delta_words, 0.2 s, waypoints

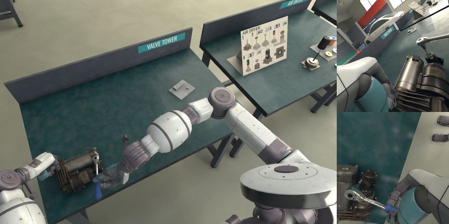R -246 999 343, -92 32 -23, 35 93 -7, 12, tips 19 41 153, 33 71 154, 10 75 155. L -462 1038 410, 6 98 19, -34 20 -92, 0, tips 30 -55 100, 25 -63 154, 8 -54 93. Base. Camera 1134, 4 81 58, 100 -5 0

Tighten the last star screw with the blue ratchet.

R right 25 down 5 away 15 tipnear 1 ccw 17 tipright 1 close 12t519547476i496481492m497473485 L left 2 down 21 away 1 tipnear 1t500500500i499495501m500500500 B500500500
